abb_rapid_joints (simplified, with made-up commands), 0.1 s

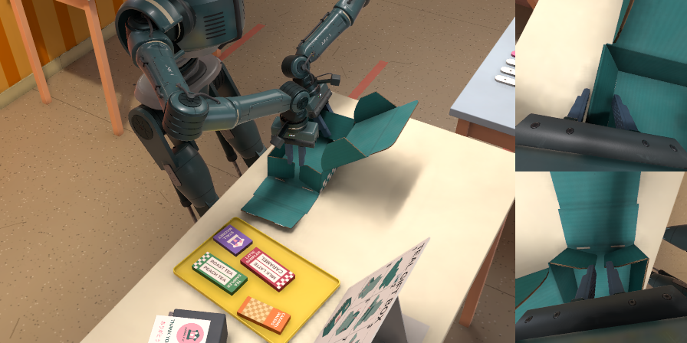R joints 85 38 -105 110 -99 71 -31, 406 -122 77, 1 6 -100, -97 -25 -3, 20. L joints 80 24 -116 119 38 -83 114, 397 82 40, 50 9 -86, 10 -99 -5, 41. Torso joints 379. Base. Camera 1030 -1201 1179, -42 61 -68, 84 55 -3
T_ROB_R: MoveAbsJ [85.0,38.4,-104.8,109.9,-99.5,71.0,-31.0], v10, fine, tool0;
T_ROB_R: g_MoveTo 19.8;
T_ROB_L: MoveAbsJ [79.7,24.1,-115.9,119.2,37.7,-82.7,113.6], v10, fine, tool0;
T_ROB_L: g_MoveTo 40.8;
Set_torso [379.1];
Set_base [0.0,0.0,0.0];

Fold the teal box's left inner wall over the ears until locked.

T_ROB_R: MoveAbsJ [84.6,38.3,-105.1,109.5,-99.8,70.7,-31.1], v30, fine, tool0;
T_ROB_R: g_MoveTo 20.0;
T_ROB_L: MoveAbsJ [78.6,25.5,-117.1,118.7,35.5,-80.6,113.7], v100, fine, tool0;
T_ROB_L: g_MoveTo 19.8;
Set_base [0.2,-0.1,0.0];
